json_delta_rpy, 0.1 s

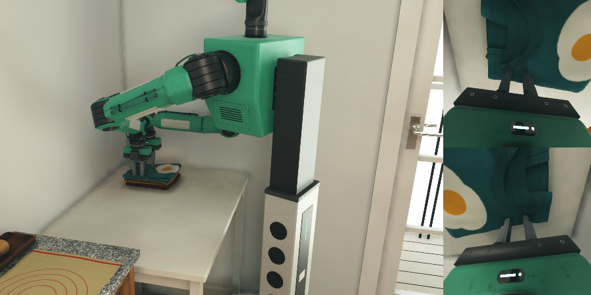R 660 -114 843, 0 0 -100, 91 41 0, 26. L 604 13 845, 0 1 -100, -91 -41 -1, 25. Base. Camera -705 1300 1586, 53 -78 -32, -82 -57 3

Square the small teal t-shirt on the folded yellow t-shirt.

{"right": {"position": {"x": -0.2, "y": 0.4, "z": 4.1}}, "left": {"position": {"x": -0.2, "y": 0.1, "z": 3.4}}}
